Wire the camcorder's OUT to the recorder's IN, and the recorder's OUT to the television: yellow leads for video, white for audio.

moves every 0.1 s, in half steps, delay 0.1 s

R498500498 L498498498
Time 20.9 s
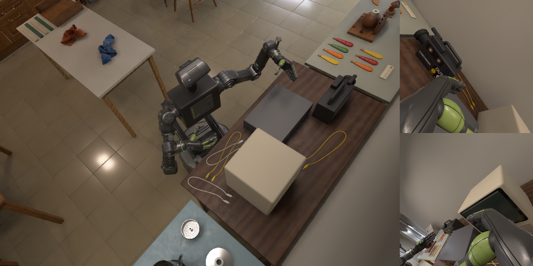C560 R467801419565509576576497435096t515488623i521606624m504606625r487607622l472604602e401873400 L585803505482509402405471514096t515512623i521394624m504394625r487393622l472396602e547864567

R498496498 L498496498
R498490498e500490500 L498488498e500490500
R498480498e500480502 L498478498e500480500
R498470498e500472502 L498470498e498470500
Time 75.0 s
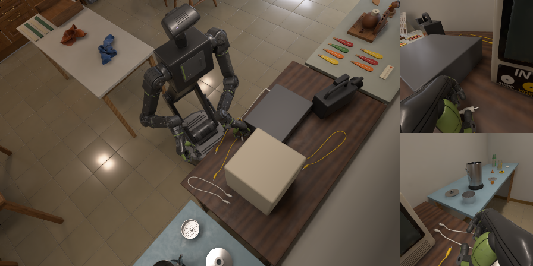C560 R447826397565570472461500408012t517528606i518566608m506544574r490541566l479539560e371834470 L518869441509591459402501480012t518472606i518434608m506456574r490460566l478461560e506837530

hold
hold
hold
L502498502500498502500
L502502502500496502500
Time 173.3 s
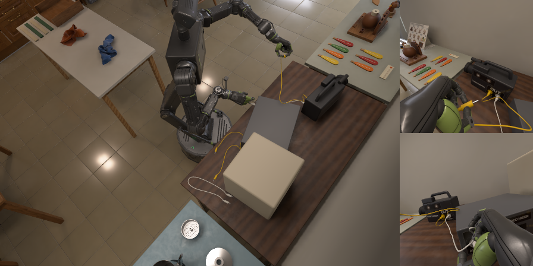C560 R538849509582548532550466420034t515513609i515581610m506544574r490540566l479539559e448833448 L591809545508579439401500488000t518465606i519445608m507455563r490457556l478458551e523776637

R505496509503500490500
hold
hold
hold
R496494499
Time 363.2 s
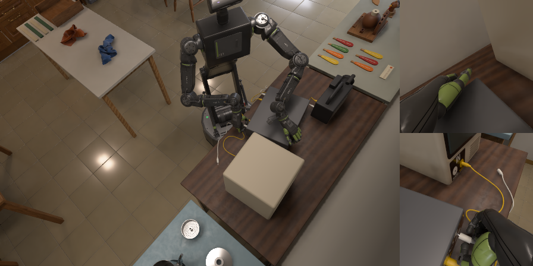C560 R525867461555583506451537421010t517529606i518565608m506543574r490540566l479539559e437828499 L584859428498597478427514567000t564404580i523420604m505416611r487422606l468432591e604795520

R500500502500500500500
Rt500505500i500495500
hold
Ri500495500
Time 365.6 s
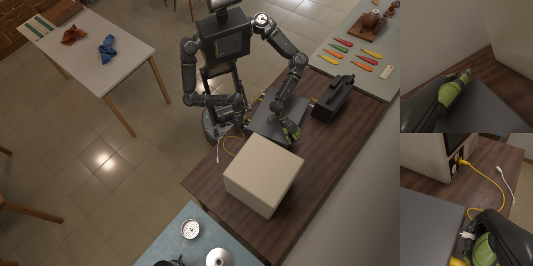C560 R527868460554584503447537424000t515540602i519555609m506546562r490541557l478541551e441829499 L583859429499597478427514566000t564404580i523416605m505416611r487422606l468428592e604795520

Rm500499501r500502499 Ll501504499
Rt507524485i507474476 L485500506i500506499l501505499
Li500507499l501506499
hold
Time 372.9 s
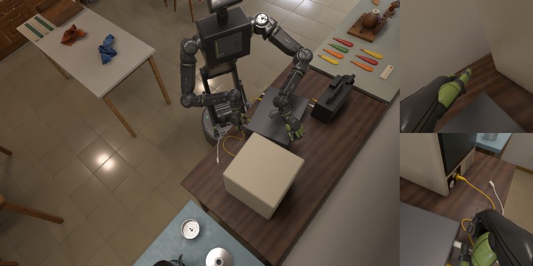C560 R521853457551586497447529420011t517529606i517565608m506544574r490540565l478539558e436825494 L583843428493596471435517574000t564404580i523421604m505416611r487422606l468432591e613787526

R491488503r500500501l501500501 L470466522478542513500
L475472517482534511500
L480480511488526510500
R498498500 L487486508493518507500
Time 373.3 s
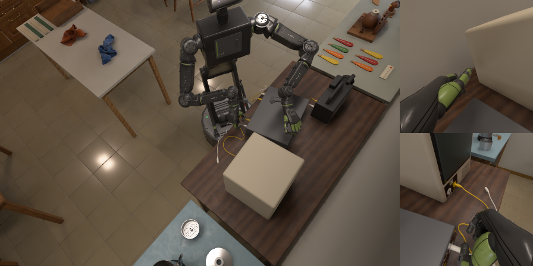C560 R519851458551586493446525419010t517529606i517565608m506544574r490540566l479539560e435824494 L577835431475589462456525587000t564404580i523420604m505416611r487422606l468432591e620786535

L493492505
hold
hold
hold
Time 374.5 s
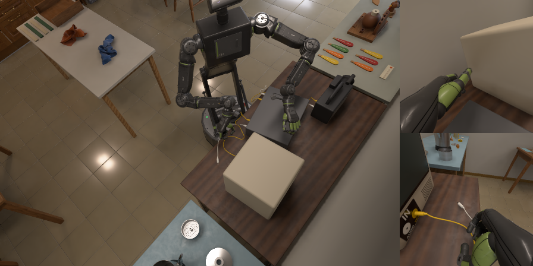C560 R493856434530588464412511453012t517528606i517566608m506544574r490540566l479539560e431822493 L575834432471588461461526588000t564404580i523420604m505416611r487422606l468432591e620786536

R414514427494548515500
R422520428496544514500
R449536436497530510500
R476550446497516506500 L500498502
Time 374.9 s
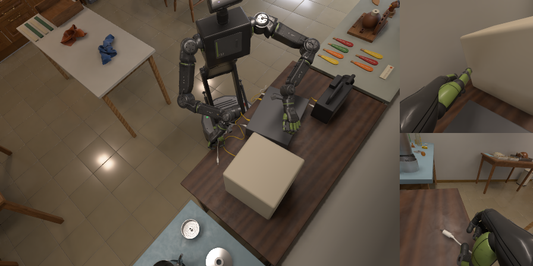C560 R476862417509589455401501483012t517528606i517566608m506544574r490540566l479539560e436821489 L575834432471588461461526588000t564404580i523420604m505416611r487422606l468432591e620786536

R494546461
R502534476
R503518490
R502504498
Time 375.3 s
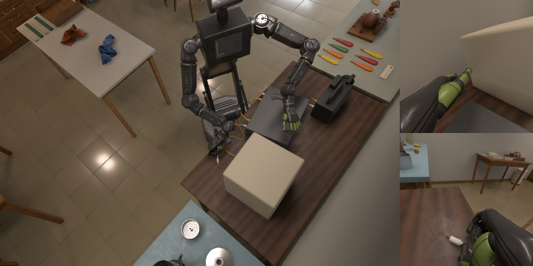C560 R476870411506589455401500485012t517528606i517566608m506544574r490540566l479539560e441821488 L576834432471588461461526588000t564404580i523420604m505416611r487422606l468432591e620786536

R500498502500500500500
hold
hold
R501500496500502500500
R501502492502504500500
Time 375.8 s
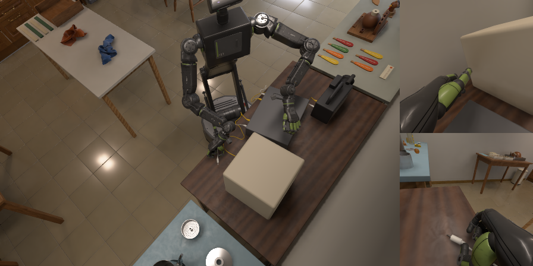C560 R476870410506589455401500486012t517528606i517566608m506544574r490540566l479539560e442820488 L575834432471588461461526588000t564404580i523420604m505416611r487422606l468432591e620786536

R501502492502504500500
R503502492502504498500
R501502492502506498500
R501504492502506500500
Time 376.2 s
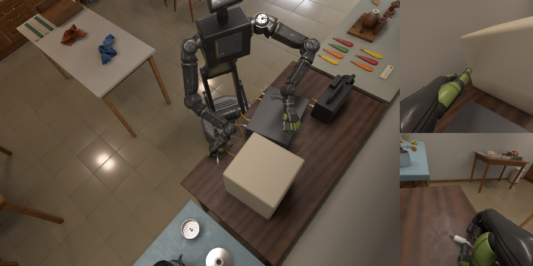C560 R476871408505590456401500490012t517528606i517566608m506544574r490540566l479539560e446819486 L575834432471588461461526588000t564404580i523420604m505416611r487422606l468432591e620786536

R501504492502504500500
R501504494502504500500
R501504496
R500506500
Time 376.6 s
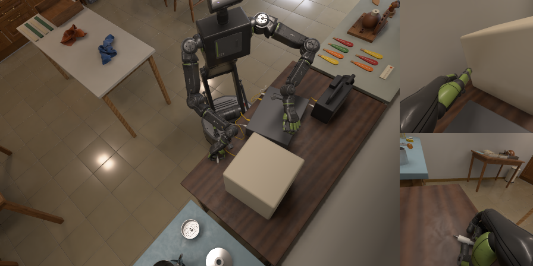C560 R477873406503590457400500493012t517528606i517566608m506544574r490540566l479539560e450818485 L575834432471588461461526588000t564404580i523420604m505416611r487422606l468432591e620786536

R498506502
R497506504
R498506502
R498506502
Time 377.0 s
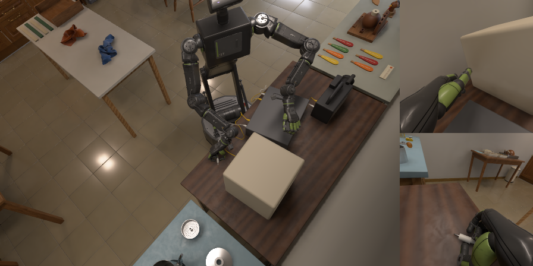C560 R477874406503590457400500493012t517528606i517566608m506544574r490540566l479539560e451818485 L575834432471588461461526588000t564404580i523420604m505416611r487422606l468432591e620786536

R500504502
R498498502
Rt500499501
hold
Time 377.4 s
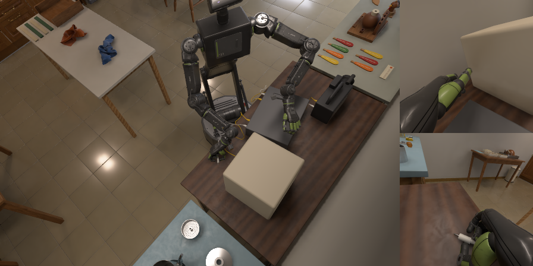C560 R477874406503590457400500493012t517528606i517566608m506544574r490540566l479539560e451818485 L576834432471588461461526588000t564404580i523420604m505416611r487422606l468432591e620786536

hold
hold
hold
hold
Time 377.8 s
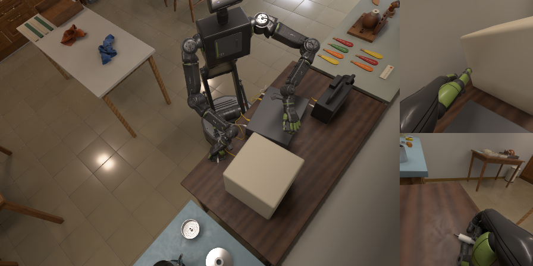C560 R477874406503590457400500493012t517528606i517566608m506544574r490540566l479539560e451818485 L575834432471588461461526588000t564404580i523420604m505416611r487422606l468432591e620786536

R500498502
Rt500504501i500495500
Rt500505500
Rt500504500i501495500
Ri501495500
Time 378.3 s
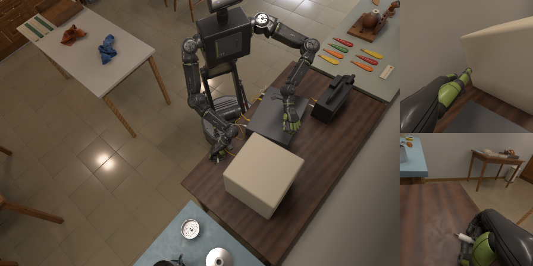C560 R477874406503590457400500493006t518532606i518562608m506544574r490540566l479539560e451818485 L576834432471588461461526588000t564404580i523420604m505416611r487422606l468432591e620786536

Rt500501500i501495500
Rt500502500i500495500
Rt500503500i500495500
Rt500504498i501495497
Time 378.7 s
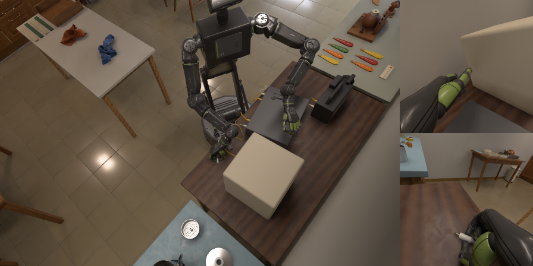C560 R477874406503590457400500493002t518533607i518557609m506544574r490540566l479539560e451818485 L576834432471588461461526588000t564404580i523420604m505416611r487422606l468432591e620786536

Rt502515491i504485489m500500498r500500497l500500498
Rt503524483i505478481m500500497
Rt504526482i506477481m500500497r500500497l501500497
Rt503523485i505478484m500500497r500500497
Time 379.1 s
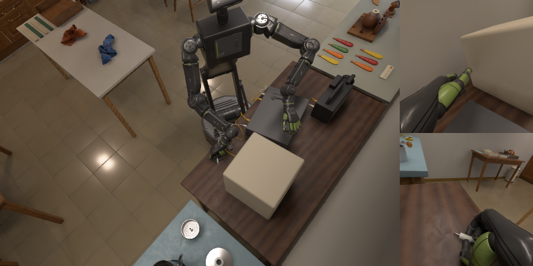C560 R477875406503590457400500493000t518536605i519556607m506544571r490540563l479539557e451818485 L576834432471588461461526588000t564404580i523420604m505416611r487422606l468432591e620786536

Rt502519490i504481488m500500497r500500497l501501498
Rt501514493i503484491m500500497r500500497l500500498
Rt502511495i503487493m500500497r500500497l500500498
Rt502511494m500500497l500500498
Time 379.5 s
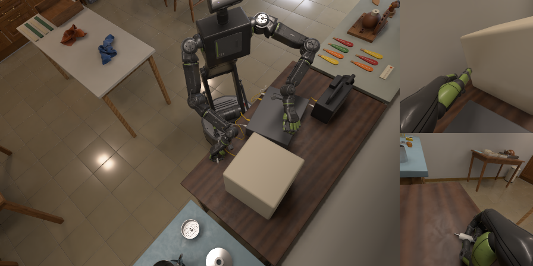C560 R477874406503590457400500493000t517536606i518556608m506544567r490540560l479540555e451818485 L575834432471588461461526588000t564404580i523420604m505416611r487422606l468432591e620786536

R498496502m500500497r500501497l500501498
R498486502
R498476502m500501498l500501498
R498462502
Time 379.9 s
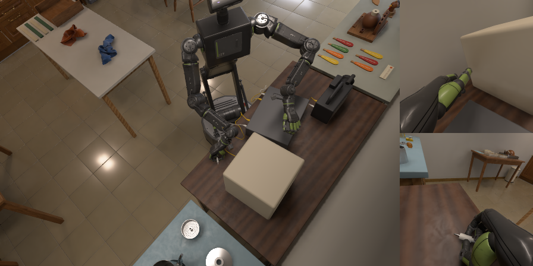C560 R477872406503590457400500493000t517535605i518556608m506544564r490541557l478541552e450818485 L576834432471588461461526588000t564404580i523420604m505416611r487422606l468432591e620786536

R502452502500498500500m500501498r499501499
R515444506499488504500
R530444515499476508500
R547464521498462512500i503486492r500502499l500501499
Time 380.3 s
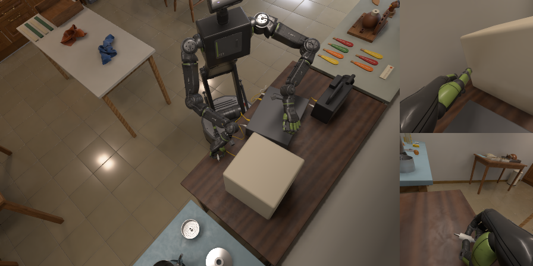C560 R480861408504590457401497483000t517535605i518556608m506545562r490542556l478541551e446817484 L575834432471588461461526588000t564404580i523420604m505416611r487422606l468432591e620786537

R563486528498450514500e488502502
R569498528496446516500
R569498528494444515500
R568498530492444513500
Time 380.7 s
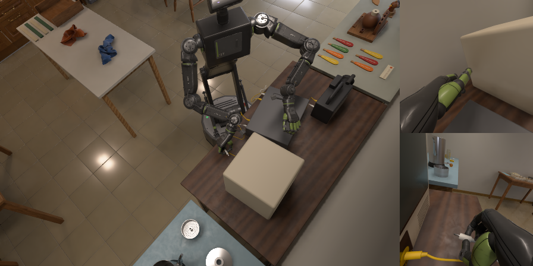C560 R495859414511590458417485447000t517535605i519556608m506545562r490543556l478542550e444818486 L576834432471588461461526588000t564404580i523420604m505416611r487422606l468432591e620786537

R567500526492448511500
R561514513493460509500e510498498
R553528500495474505500e527496496
R536532489499488504500
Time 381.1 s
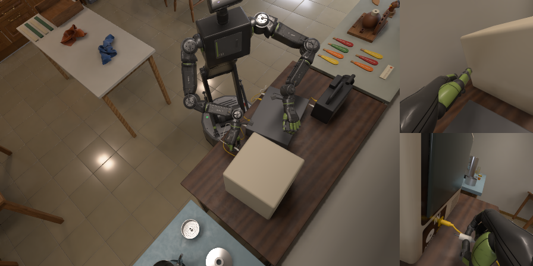C560 R509863417517589457438476425000t517535605i519556608m506545562r490543556l478542550e445818486 L575834432471588461461526588000t564404580i523420604m505416611r487422606l468432591e620786536

R522526487t502515492i503484489
R509514493
Rt502512494i503487491
hold
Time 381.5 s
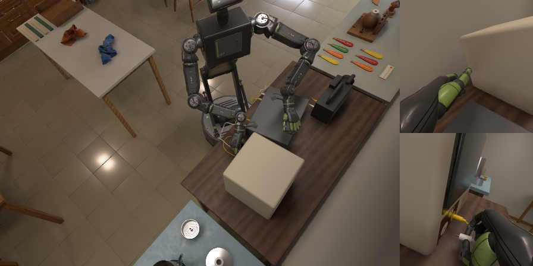C560 R513867415517589458440476424000t517535605i519556608m506545562r490543556l478542550e450819486 L576834432471588461461526588000t564404580i523420604m505416611r487422606l468432591e620786536

hold
Ri503487492
hold
hold
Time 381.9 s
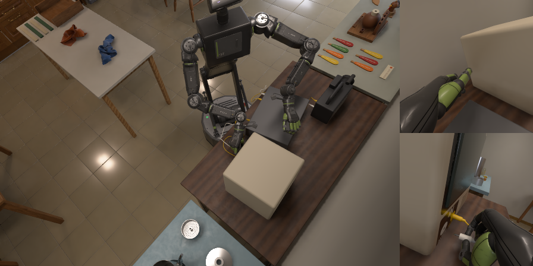C560 R513866415517589458439476424000t517535606i519556608m506545562r490543556l478542550e450819486 L576834432471588461461526588000t564404580i523420604m505416611r487422606l468432591e620786536

hold
hold
R500498502
R502498498498502500500
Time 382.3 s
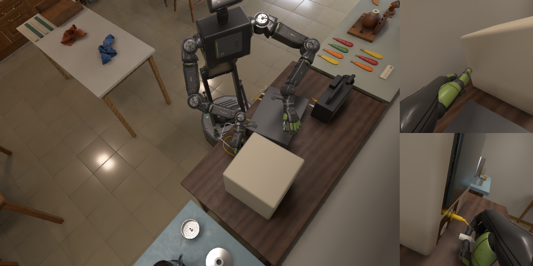C560 R513867415517589458439476424000t517535606i519556608m506545562r490543556l478542550e450819486 L576834432471588461461526588000t564404580i523420604m505416611r487422606l468432591e620786536

R505498497498504498500
R507496495498504498500
R507496495498504498500
R507496495498504498500
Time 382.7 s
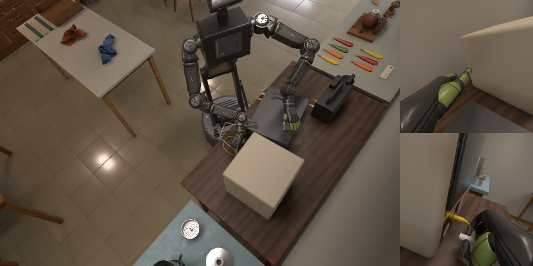C560 R514867413517588456437476426000t517535606i519556608m506545562r490543556l478542550e453818486 L576834432471588461461526588000t564404580i523420604m505416611r487422606l468432591e620786536

R507496495498504498500
R507496495498504498500
R507496495
R505498495
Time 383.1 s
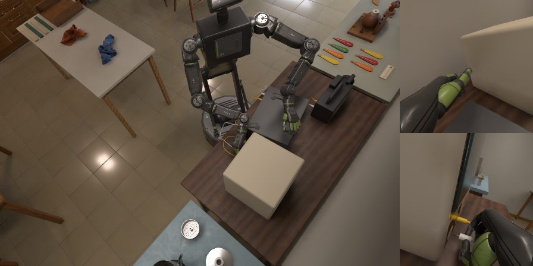C560 R516866412517588455435476428000t517535606i519556608m506545562r490543556l478542550e456818486 L576834432471588461461526588000t564404580i523420604m505416611r487422606l468432591e620786536

R505498495
R505498497
R505496497
R505496497
